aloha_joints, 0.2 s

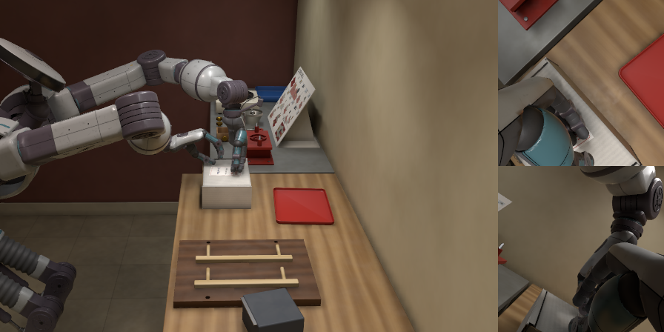R joints 149 14 -118 122 20 -96 122, 741 114 114, 72 1 -69, 69 0 72, 16, tips 21 40 153, 30 76 155, 5 76 154. L joints 145 32 -103 86 112 -80 132, 818 26 122, -9 -72 -69, -14 -68 72, 20, tips 22 -38 153, 30 -78 155, 6 -79 155. Torso joints 285. Base. Camera 739 -1707 866, 6 92 -40, 100 -6 3
[2.528, 0.562, -1.804, 1.504, 1.948, -1.398, 2.304, 0.17, 0.022, -0.038, 0.153, 0.030, -0.078, 0.155, 0.006, -0.079, 0.155, 2.600, 0.237, -2.062, 2.136, 0.352, -1.667, 2.123, 0.14, 0.021, 0.040, 0.153, 0.030, 0.076, 0.155, 0.005, 0.076, 0.154, 0.285, 0.000, 0.000, 0.000]

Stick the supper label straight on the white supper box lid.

[2.518, 0.561, -1.805, 1.499, 1.945, -1.389, 2.297, 0.19, 0.022, -0.038, 0.153, 0.030, -0.078, 0.155, 0.006, -0.084, 0.156, 2.599, 0.239, -2.064, 2.135, 0.350, -1.664, 2.123, 0.13, 0.022, 0.039, 0.153, 0.030, 0.076, 0.155, 0.005, 0.076, 0.154, 0.285, 0.000, 0.000, 0.000]
